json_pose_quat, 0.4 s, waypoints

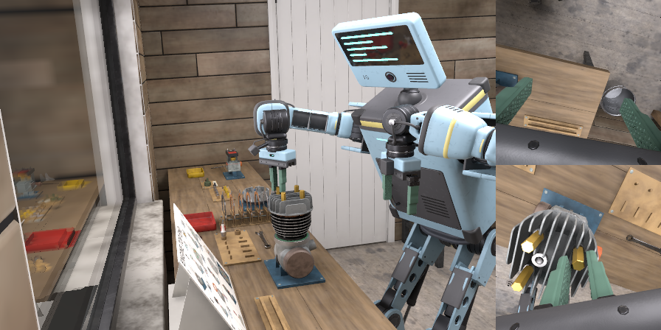R 497 -175 279, 0 0 -100, 26 -97 0, 21. L 389 205 302, 0 -1 -100, 34 94 -1, 110. Base. Camera 1253 959 672, -49 -84 -23, -86 51 -6
{"right": {"position": [0.497, -0.175, 0.279], "rotation": [0.001, -0.991, -0.131, 0.002], "gripper": 0.021}, "left": {"position": [0.389, 0.205, 0.302], "rotation": [0.001, -0.171, -0.985, 0.006], "gripper": 0.110}, "base": [0.000, 0.000, 0.000]}

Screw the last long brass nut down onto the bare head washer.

{"right": {"rotation": [0.001, -0.992, -0.128, 0.002], "gripper": 0.000}}
